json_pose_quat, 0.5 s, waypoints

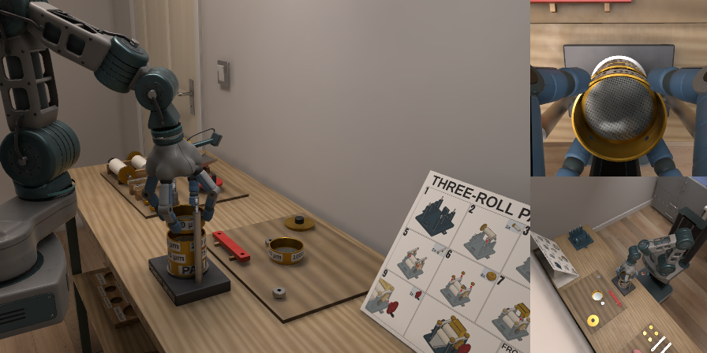R 411 -12 155, 16 0 -99, -69 -71 -11, 74, tips 0 -46 157, 46 0 157, 0 48 157, -47 0 157. Base. Camera 77 -904 562, 48 82 -33, 87 -50 1
{"arm": {"position": [0.411, -0.012, 0.155], "rotation": [0.031, -0.922, 0.379, -0.076], "gripper": 0.074, "thumb": [0.000, -0.046, 0.157], "index": [0.046, 0.000, 0.157], "middle": [0.000, 0.048, 0.157], "ring": [-0.047, 0.000, 0.157]}, "base": [0.000, 0.000, 0.000]}

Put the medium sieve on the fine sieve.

{"arm": {"position": [0.411, -0.013, 0.146], "rotation": [0.031, -0.922, 0.380, -0.076], "gripper": 0.059, "thumb": [0.000, -0.031, 0.153], "index": [0.022, 0.001, 0.150], "middle": [0.000, 0.024, 0.150], "ring": [-0.023, 0.001, 0.150]}, "base": [0.000, 0.000, -0.001]}
